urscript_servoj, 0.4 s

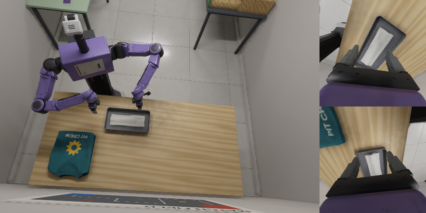R joints 77 33 103 122 -53 -125 62, 373 -54 1036, 0 1 -100, -93 38 0, 80. L joints 130 58 45 116 -50 -87 -21, 455 263 1037, 1 0 -100, 100 -8 1, 80. Torso joints 822. Base. Camera 1019 89 2479, -32 21 -92, 35 93 10
servoj([1.3381, 0.5821, 1.8053, 2.1220, -0.9186, -2.1868, 1.0893]) # right
rq_move(37) # right
servoj([2.2731, 1.0155, 0.7907, 2.0203, -0.8791, -1.5221, -0.3725]) # left
rq_move(38) # left
set_torso([0.822])
set_base([0.000, 0.000, 0.0000])

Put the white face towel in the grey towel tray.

servoj([1.3574, 0.6199, 1.8048, 2.1644, -0.8835, -2.1893, 1.1054]) # right
servoj([2.3047, 1.0238, 0.7790, 2.0529, -0.8582, -1.5410, -0.3185]) # left
set_base([0.000, 0.000, 0.0002])
